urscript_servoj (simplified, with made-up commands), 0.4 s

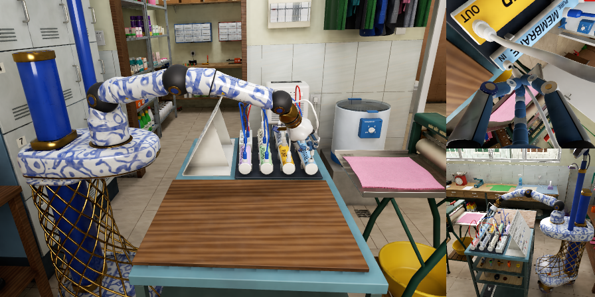R joints 24 73 39 46 -4 41 -47, 814 -8 931, 51 42 -75, 68 35 65, 0, tips 0 -7 145, 10 2 148, -6 3 148. Torso joints 563. Base. Camera 592 -1059 1345, -9 92 -37, 100 8 -4
servoj([0.4214, 1.2665, 0.6814, 0.7969, -0.0746, 0.7217, -0.8134])
rq_move(255)
set_thumb([0.000, -0.007, 0.145])
set_index([0.010, 0.002, 0.148])
set_middle([-0.006, 0.003, 0.148])
set_torso([0.563])
set_base([0.000, 0.000, 0.0000])

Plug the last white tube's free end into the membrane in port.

servoj([0.4221, 1.2894, 0.6901, 0.7019, -0.0746, 0.8203, -0.8498])
set_thumb([0.000, -0.002, 0.143])
set_index([-0.005, -0.003, 0.140])
set_middle([0.009, -0.005, 0.139])
set_base([0.000, 0.000, -0.0001])
